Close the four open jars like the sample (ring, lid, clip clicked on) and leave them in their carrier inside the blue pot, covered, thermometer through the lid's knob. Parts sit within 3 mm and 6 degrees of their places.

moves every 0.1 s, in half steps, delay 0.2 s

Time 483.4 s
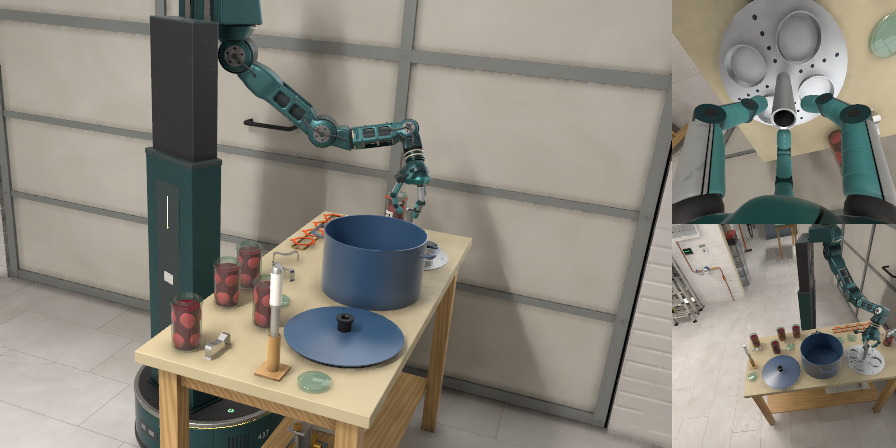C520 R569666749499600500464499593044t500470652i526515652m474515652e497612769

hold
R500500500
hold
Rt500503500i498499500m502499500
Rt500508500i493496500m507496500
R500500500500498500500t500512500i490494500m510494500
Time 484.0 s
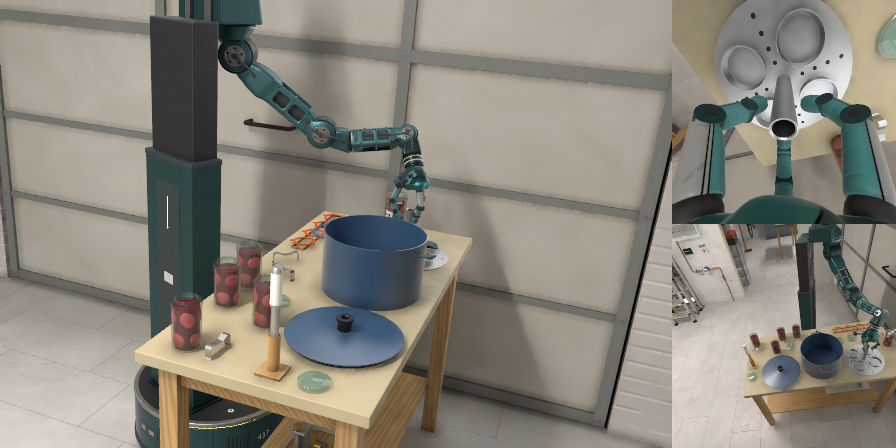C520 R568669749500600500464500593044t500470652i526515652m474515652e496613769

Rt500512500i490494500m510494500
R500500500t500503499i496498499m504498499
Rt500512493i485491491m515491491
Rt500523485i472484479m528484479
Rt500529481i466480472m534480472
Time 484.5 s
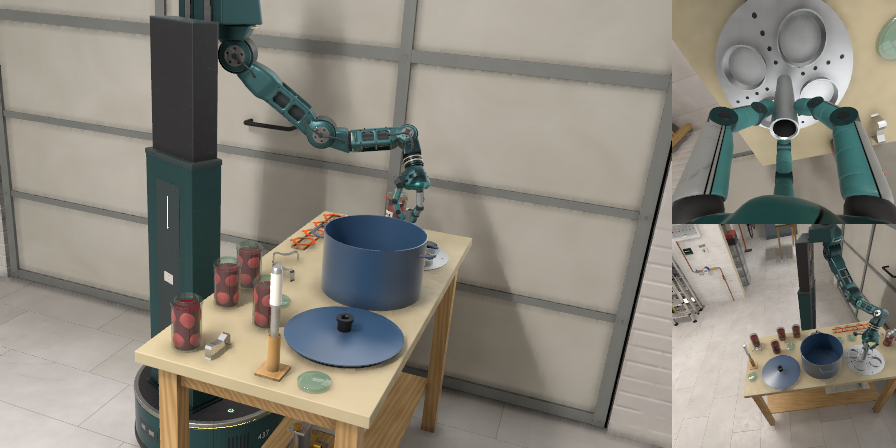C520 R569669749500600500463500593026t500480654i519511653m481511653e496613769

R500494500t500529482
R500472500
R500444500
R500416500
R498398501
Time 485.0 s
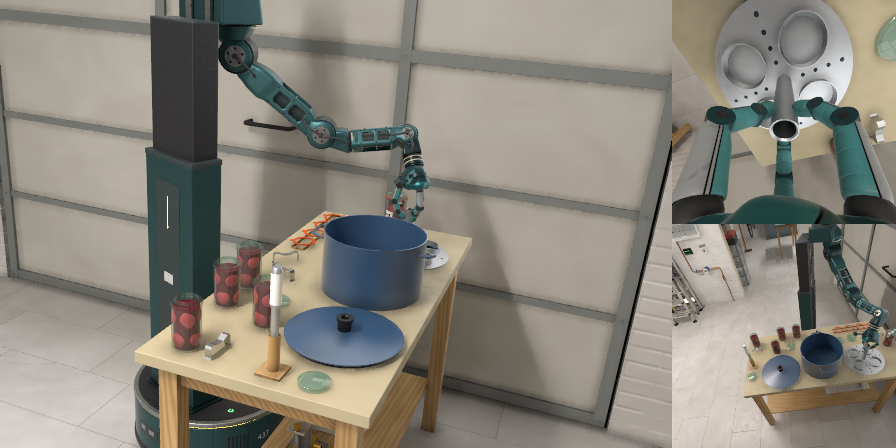C520 R569668749500600500463500593022t500481651i517510651m483510651e496613769

R500390500
R499392498
R495394489
R491396482
R490398480
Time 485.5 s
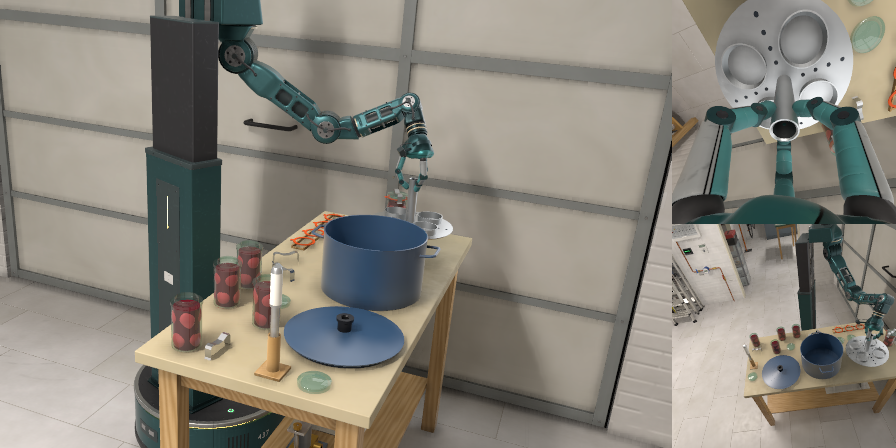C520 R569642749500600500463500593022t500481651i517510651m483510651e500608769

R491400482500502500500
R486418474
R479442459501502502500
R469470437501504502500
R461488416
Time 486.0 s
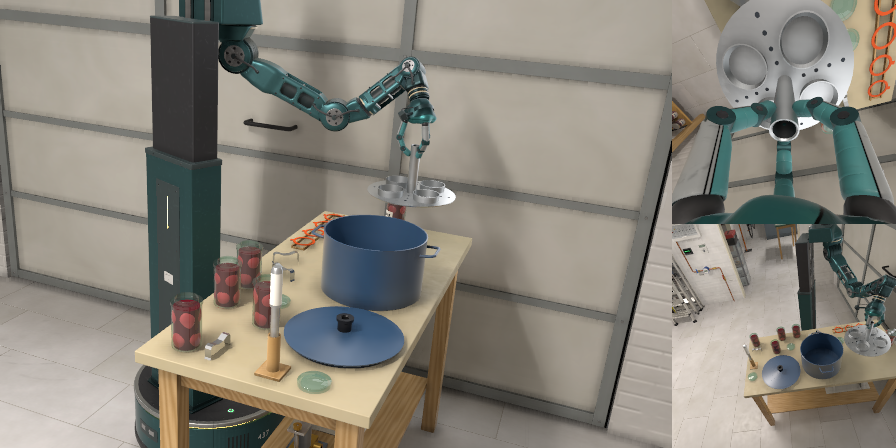C520 R567618744501600500463500593022t500481651i517510651m483510651e506597765

R457496406500504500500
R456496407498504501500
R456496407498504501500
R457496409500504500500
R457496409499506498500
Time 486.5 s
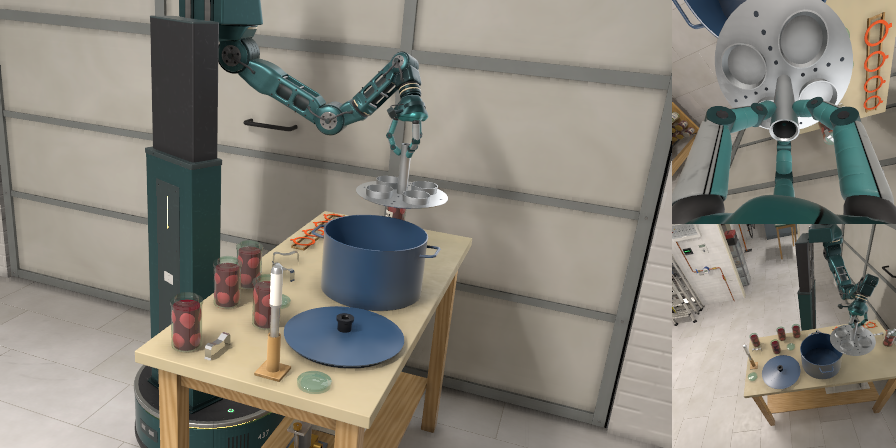C520 R556613721500600500467500594022t500481651i517510651m483510651e503599752

R456496407
R456496407500504500500
R455498410500504500500
R462510422498504501500
R471524440
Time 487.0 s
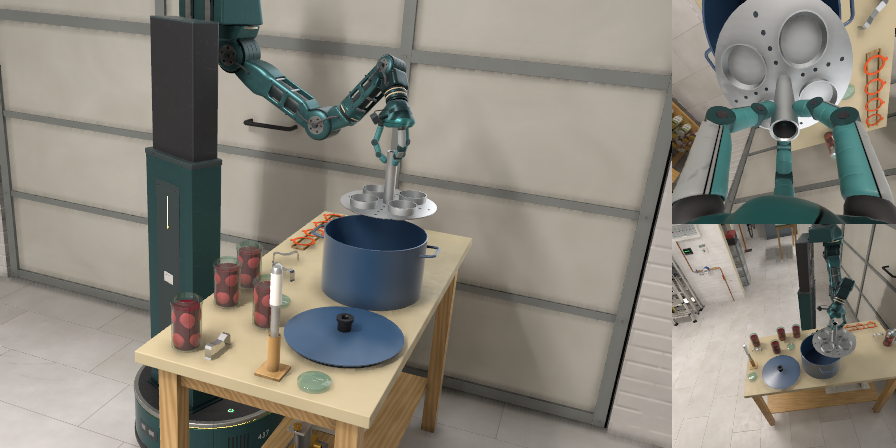C520 R544613695500600500471500596022t500481651i517510651m483510651e496599736

R481538462499502498500
R488544481
R496526493
R497506499
hold
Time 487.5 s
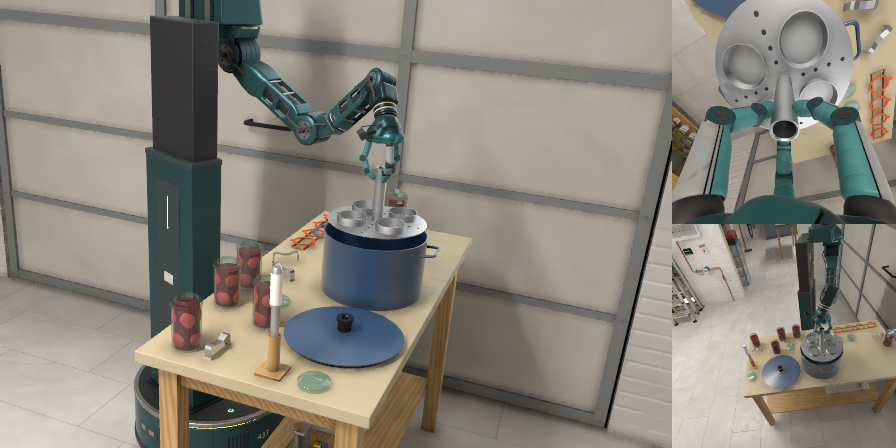C520 R538622681500600500473500596022t500481651i517510651m483510651e489602729

hold
hold
hold
R499494503
hold
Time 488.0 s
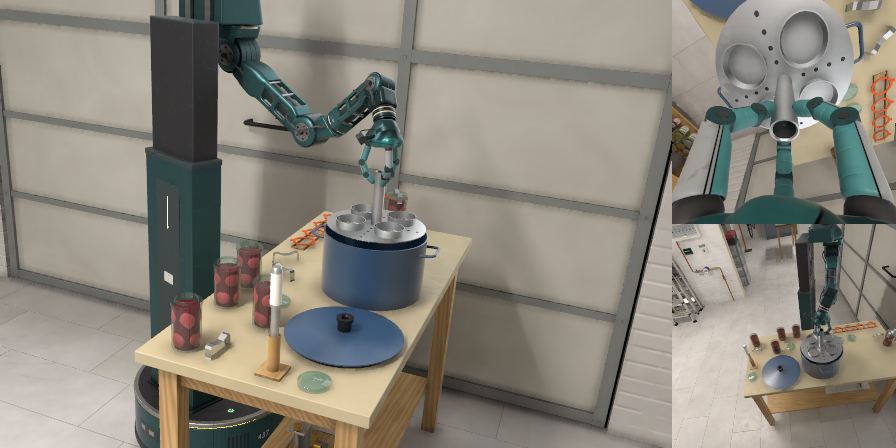C520 R537623680500600500473500596022t500481651i517510651m483510651e489603729

hold
hold
R498506501500496500500
R500516500498494501500
R500522500
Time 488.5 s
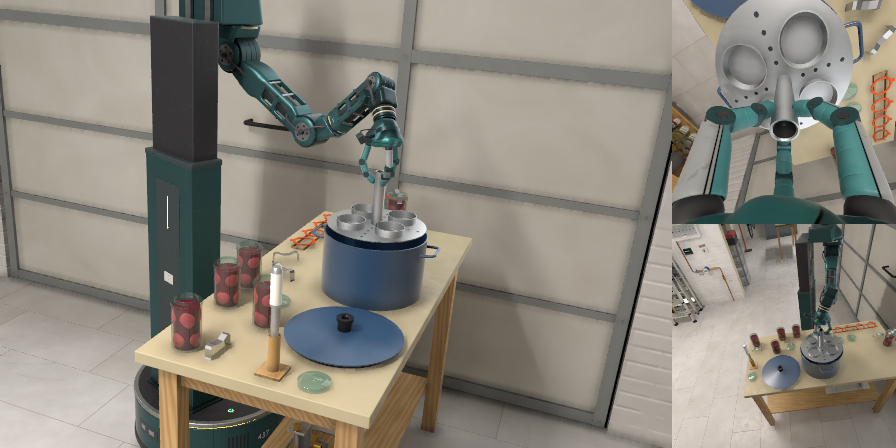C520 R537623681500600500473500596022t500481651i517510651m483510651e489603729

R499522503500498500500
R499524503
R498528501
R497542499
R499558498
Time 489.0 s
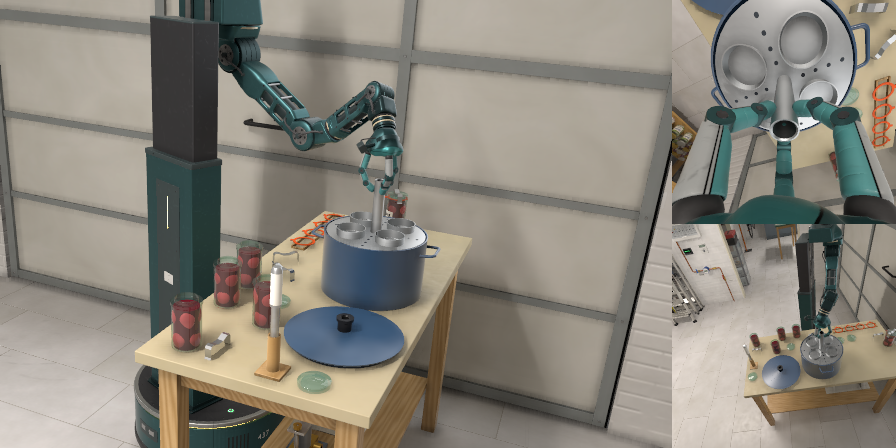C520 R538630681499600499470500595022t500481651i517510651m483510651e487607731

R498574501
R499580503
R499582503
R498580501
R498574501
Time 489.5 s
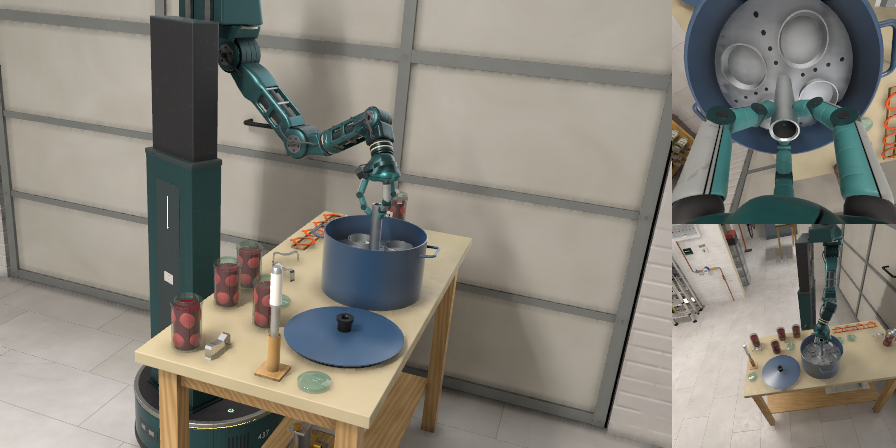C520 R538648680499600500470500595022t500481651i517510651m483510651e483614734

R498562501
R498546501
R500528500i467480473m533480473
R500510500
R498500501
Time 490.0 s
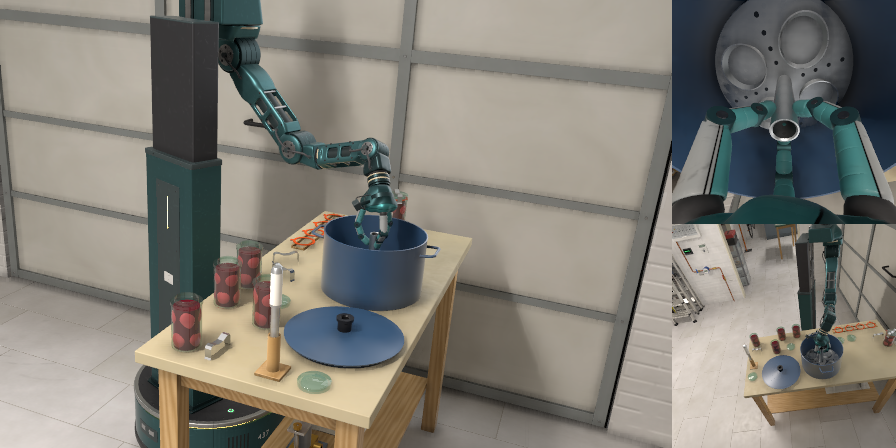C520 R537668681499600500470500595022t500481651i517510651m483510651e479618736

hold
hold
R498502501t500515493i481489489m518489489
R498500501500498500500t500499500i499500500m501500500
Ri501500500m499500500
R498500501t500499500i501501500m499500500
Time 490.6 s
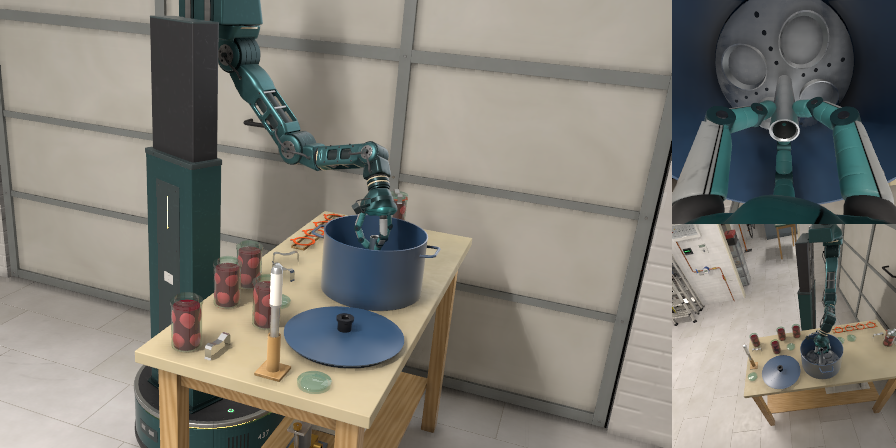C520 R538669680500600499470501595023t500481651i517510651m483510651e479618736

Rt500499500i501501500m499501500
R498496501t500498500i502501500m499501500
R498468501t500491500i508505500m492505500
R499440503t500483500i513507501m487508501
R496434512t500479500i516509501m484509501
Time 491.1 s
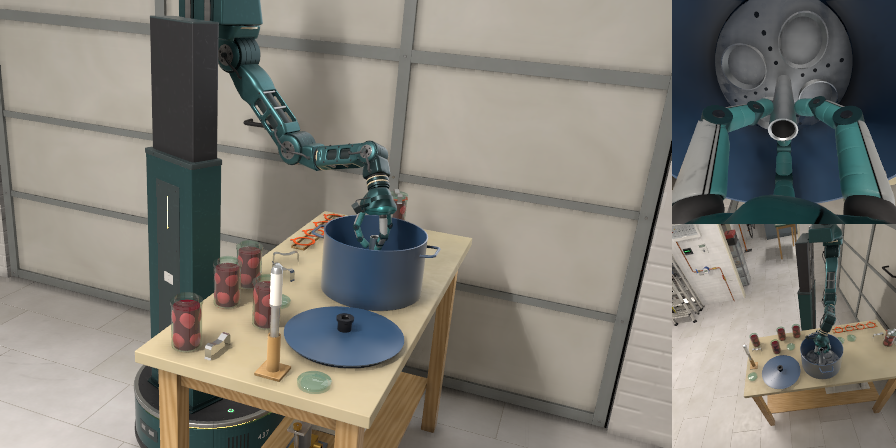C520 R537668681500600499469500595030t500476652i520512651m480512652e479619736

R490442525501498502500i514508501m486508501
R481456548501496502500t500492500
R469470571501494502500i505503500m495503500
R458482595501492502500
R451488614500490500500
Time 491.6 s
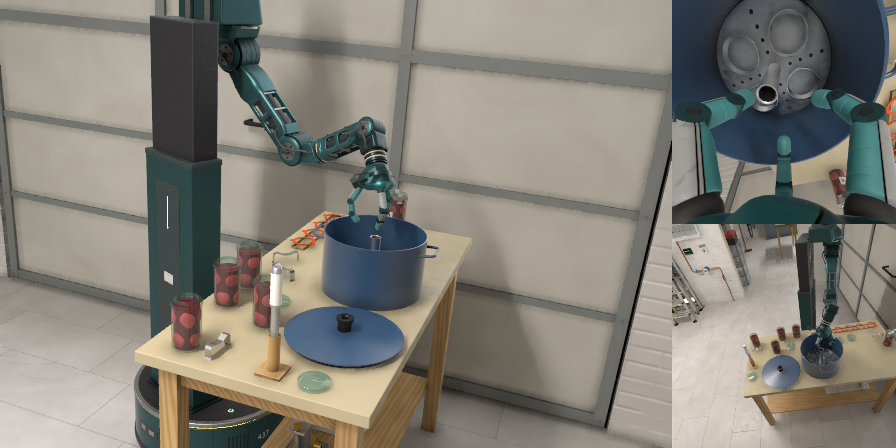C520 R535653686500600499468501595072t500455652i538522653m462522653e479620739

R448494620501490502500
R449500618503492501500
R453508608503492501500
R456518599502492503500
R459540597502492503500
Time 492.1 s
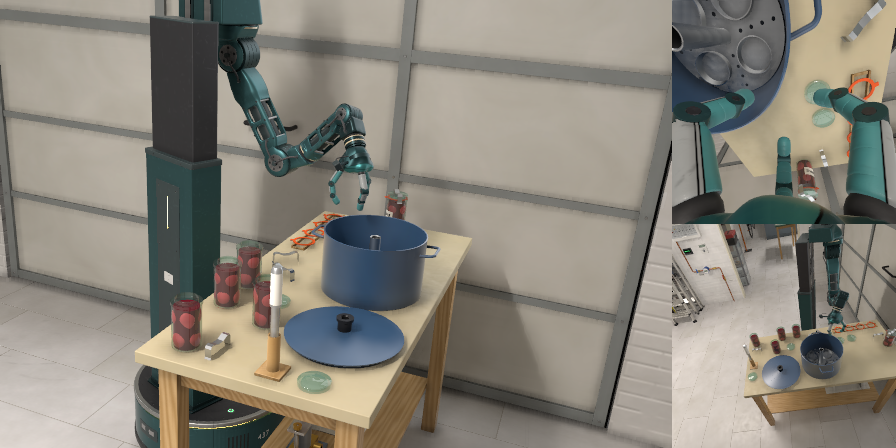C520 R521650719501600499459501591076t500454652i540523653m460523653e468633755

R458558598503492501500
R456566599503492501500
R458568598501492502500
R459570599500492500500
R459570599502492499500
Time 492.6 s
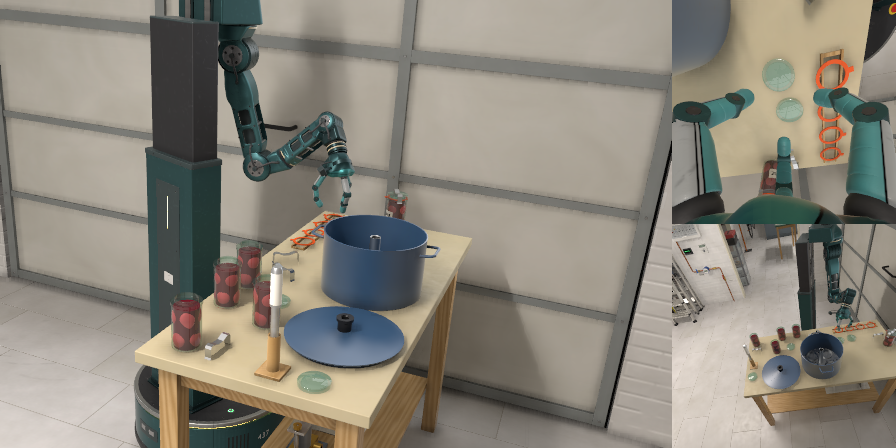C520 R510662743500600500453500588076t500454652i540523653m460523653e449642769

R458572598503492501500
R459572592503494501500
R465562576502494499500
R474550557
R489530531503498501500
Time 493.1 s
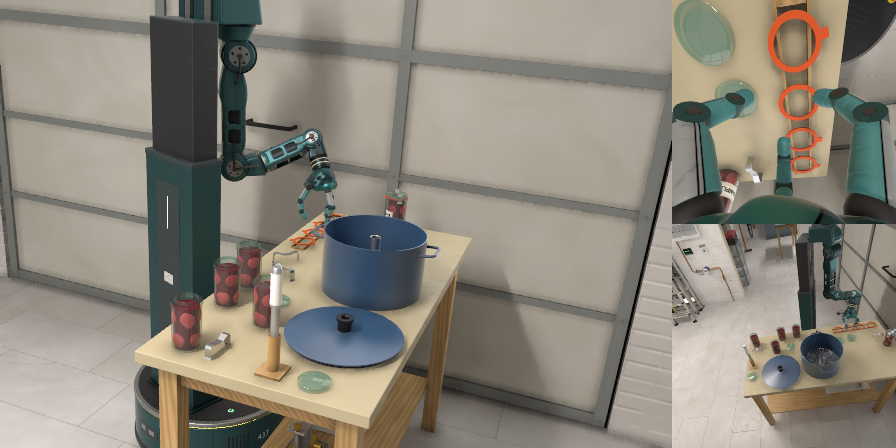C520 R498681770500600499447501585076t500454652i540523653m460523653e428644772

hold
hold
hold
hold
hold
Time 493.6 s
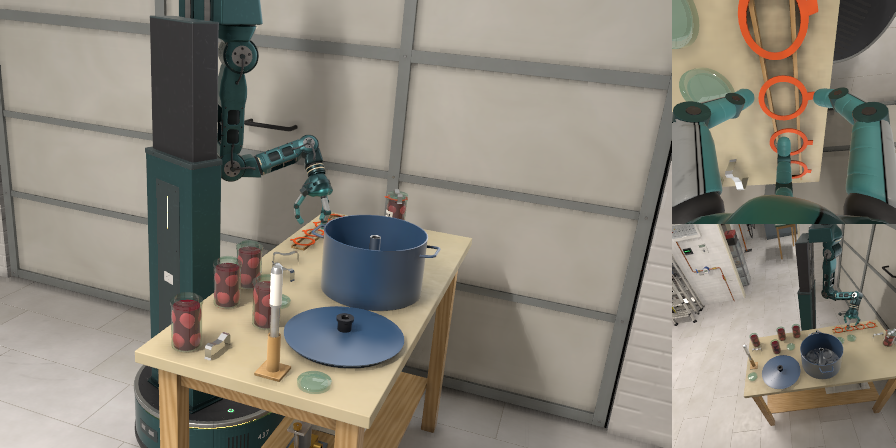C520 R495688778500600500445500584076t500454652i540523653m460523653e425644771

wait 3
R502522499
R502542499
R500544500
R500536500
R500522500
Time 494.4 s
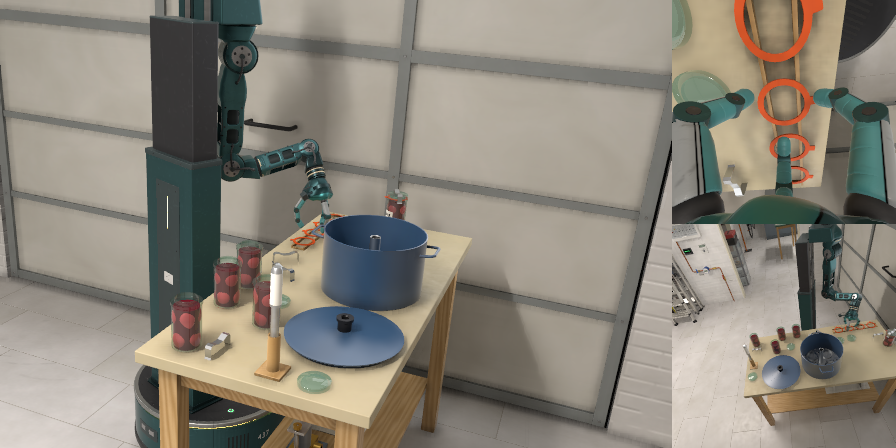C520 R495693778500600500445500584076t500454652i540523653m460523653e424644770

hold
hold
hold
R500500500500498500500t500505501i495497500m505497500
Rt500511501i490494500m510494500
Rt500512500i490494500m510494500
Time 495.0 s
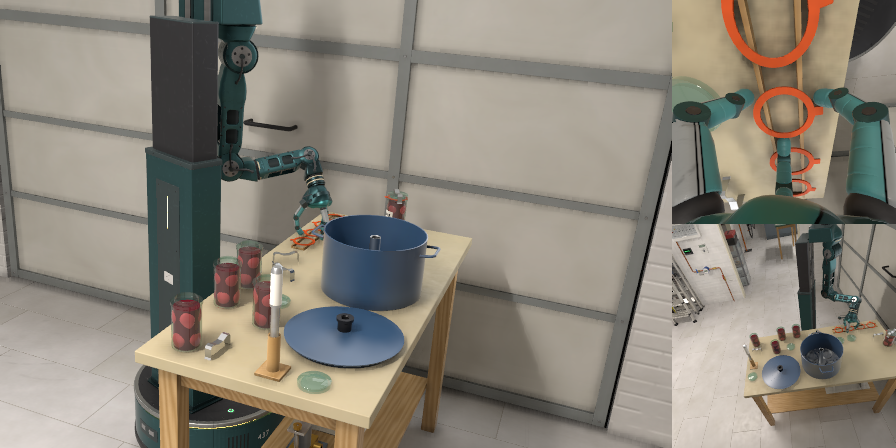C520 R495698778500600500445500584075t500454652i540523653m460523653e424644770

Rt500501500i498499500m501499500
Rt500499499
R500500500
R500498500
R499492498500502500500
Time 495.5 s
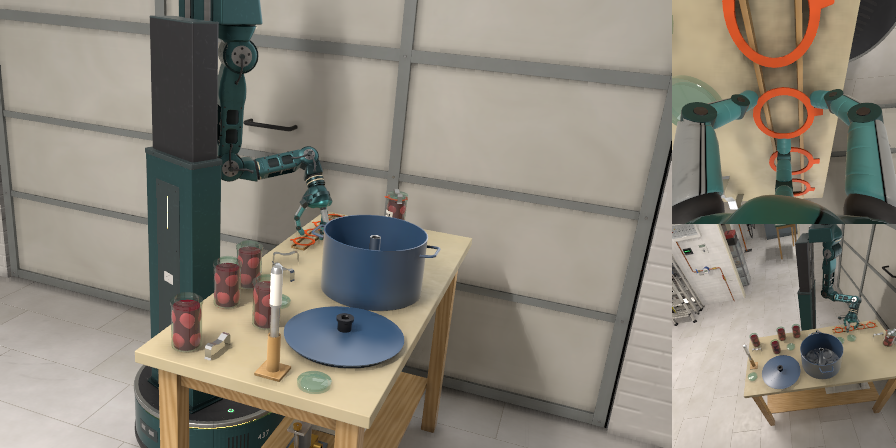C520 R495698778500600500444500583067t500458653i536521653m464521653e423644770

R496472490500504500500
R491452478500508500500
R478450447500522500500
R466456417498534501500
R460462400498538501500
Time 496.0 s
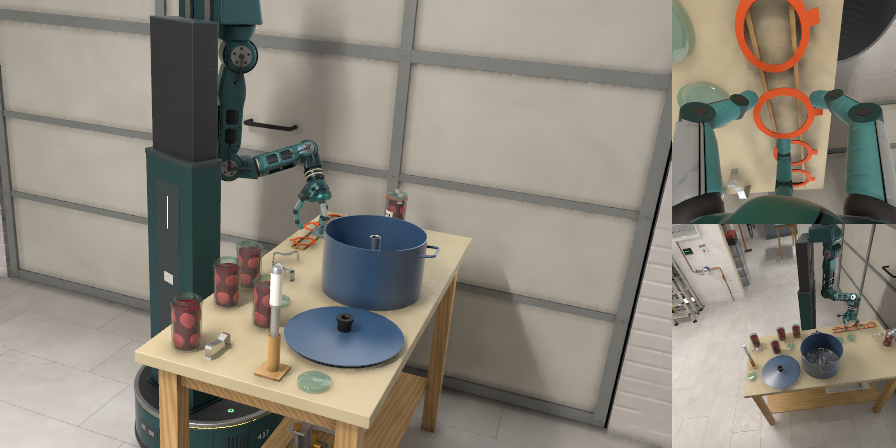C520 R494691774500600500449500586067t500458653i536521653m464521653e423644770

R457466395500540500500
R456468393498542501500
R456468393498542501500
R458466392498544501500i499499499
R457466390497544502500
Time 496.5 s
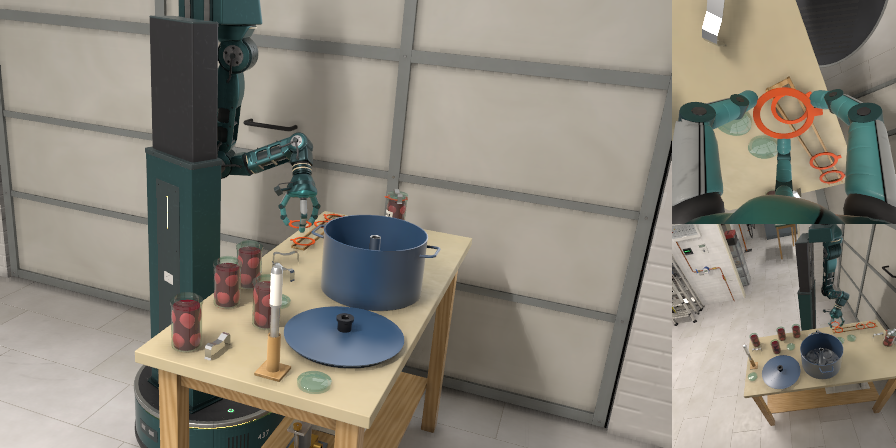C520 R482681746500600501484499599067t500458653i536521653m464521653e418644774

R457466390497542502500
R457466390498542501500m501499499
R458466392498542501500m501499499
R458466392497542502500
R457466390497542502500m501499500
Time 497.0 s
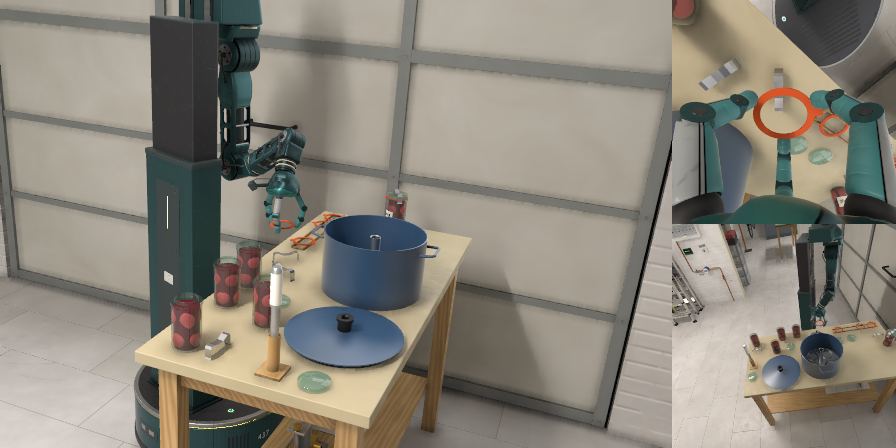C520 R470671717501600501525499597067t500458653i536521652m464521653e429644773

R455468389498542501500m501499500
R455476389498544501500m501499500
R457486390499544503500m501499500
R464492407499536503500m501499500
R472496430498526501500m501499500
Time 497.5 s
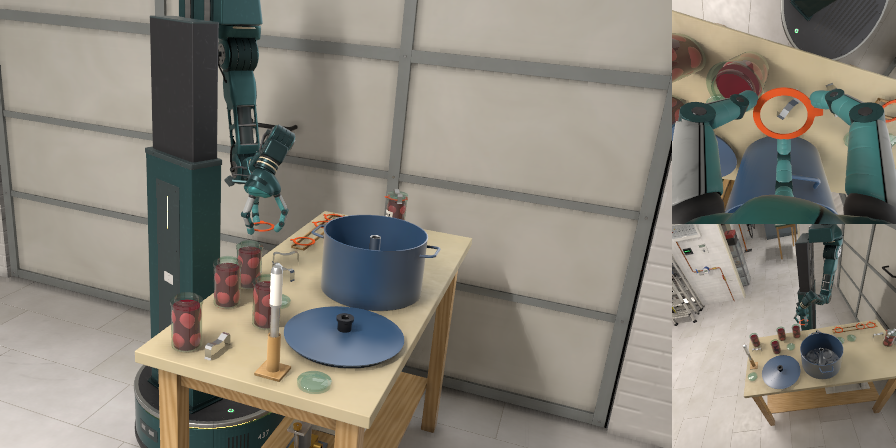C520 R458664687501600501561499579067t500458653i536521652m464521652e441641752

R485498462497516499500m501499500
R494498487m501499500
R499498498498500501500m501499500
Rm501499500
R502504499498500501500i499499500m501499500
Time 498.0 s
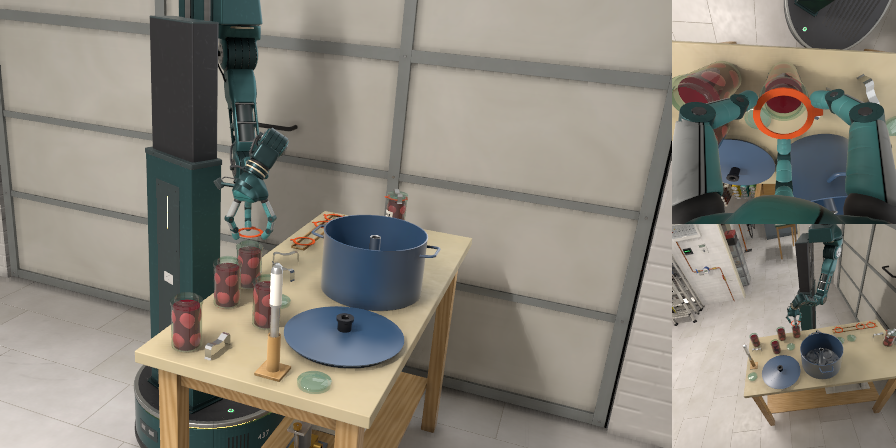C520 R453663674501600501574499567067t500458653i536521652m464521653e443636739

R502520499498500501500m501499500
R501534502m501499500
R499536503498500501500m501499500
R499530503m501499500
R500516500m501499500
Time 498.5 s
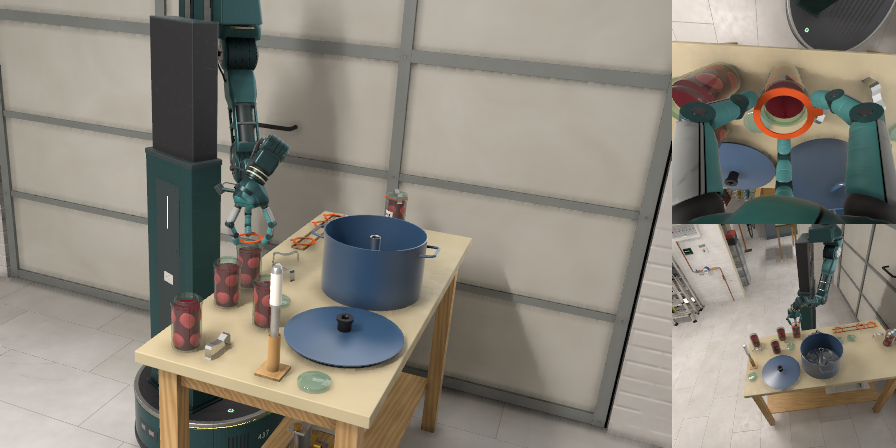C520 R453668674500600500574500568067t500458653i536521652m464521653e443637741

Rm501499500
hold
hold
R498500501502500499500i499500500m501499500
R498502501t500499500m501500500
Ri501501500m499500500
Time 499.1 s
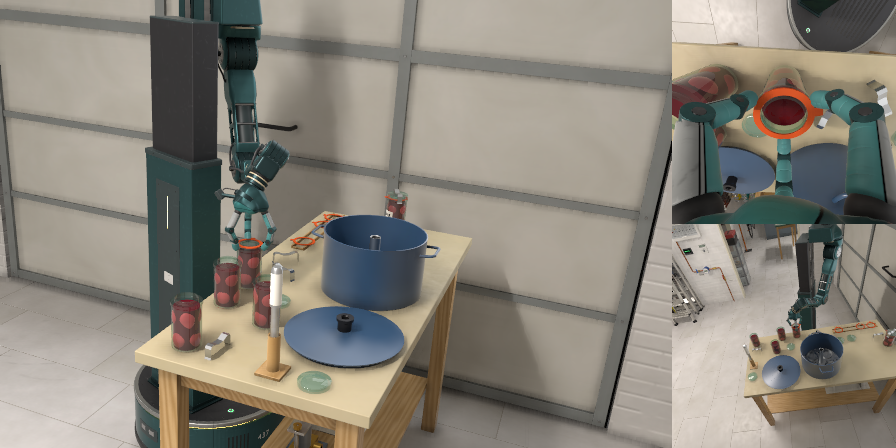C520 R453671674499600499574501568067t500458653i536521652m464521653e442638743

R500504500t500498500i502501500m498501500
Rt500497500i503502500m498501500
R499498503500498500500t500497500i503502500m497502500
R503476508500494500500t500497500
R508456521500488500500
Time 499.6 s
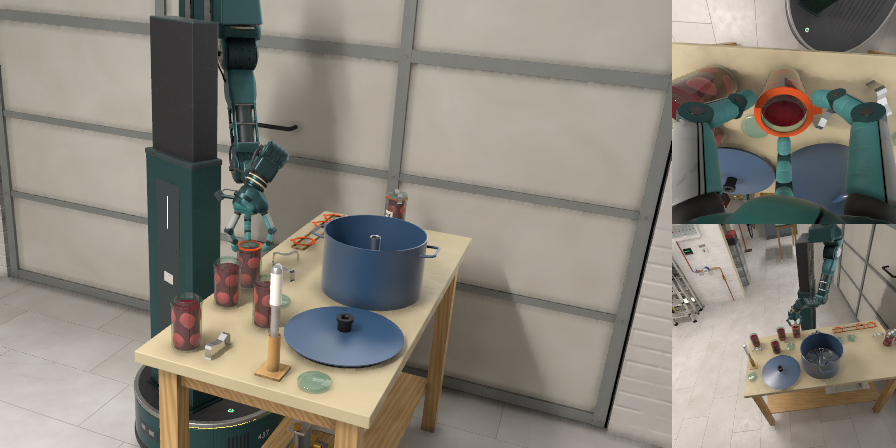C520 R453671674500600500574500568072t500456653i538522652m462522653e442638743

R520464547500474500500t500499500
R530486573502458499500
R536498591502450499500
R538502597500448500500
R538510597500446500500
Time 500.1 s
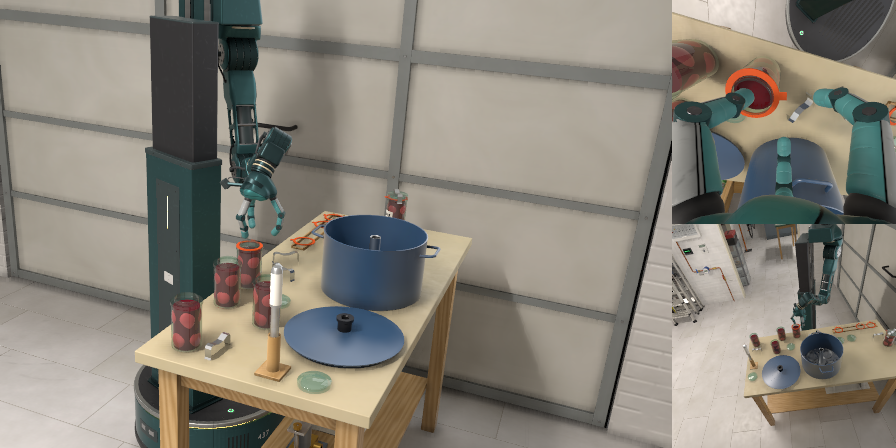C520 R458664687500600500555500584076t500454653i540523652m460523653e441640749

R539518596502444499500
R539522596503444501500
R539524596502446499500
R539524596502446499500
R539524596502446499500
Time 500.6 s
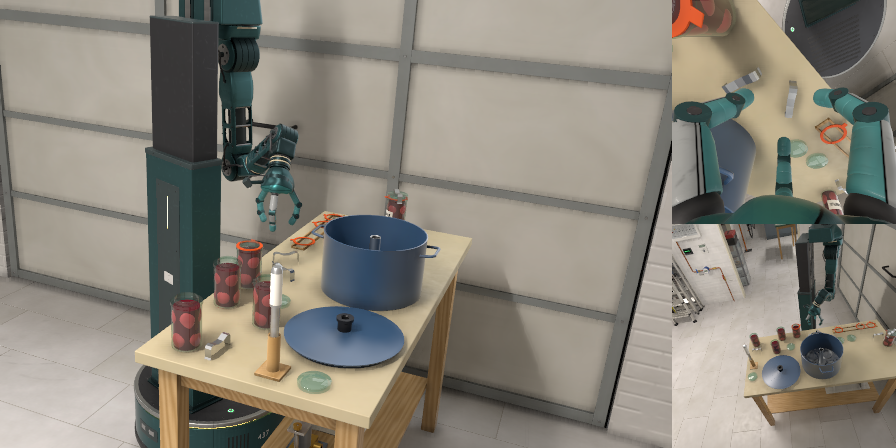C520 R468668711499600500510500599076t500454653i540523652m460523653e432644770

R539524596502446499500
R540524597502446499500
R540524597503444498500
R540524597503444498500
R539524596502446499500
